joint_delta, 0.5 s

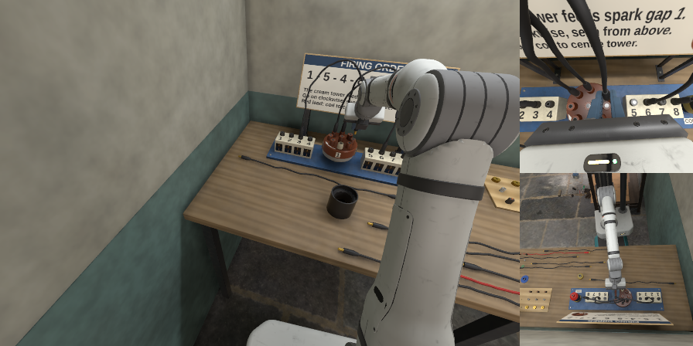R joints 1 29 86 -8 29 9, 772 -26 165, 59 -8 -80, -7 -100 4, 13. Torso joints 362. Base. Camera 5 167 599, 72 15 -68, 21 -98 0

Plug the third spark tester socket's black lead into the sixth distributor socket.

R490503512466448575487 B500500500
